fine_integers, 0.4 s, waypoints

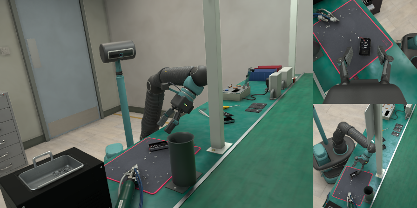R 47 -571 832, -70 -9 -71, -12 99 0, 67. Camera -116 -1388 1156, 17 95 -27, 97 -20 -11
4698,-57107,83238,1434,-23525,588,6701

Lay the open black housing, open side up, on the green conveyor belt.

4400,-57095,82615,1441,-23496,598,6700
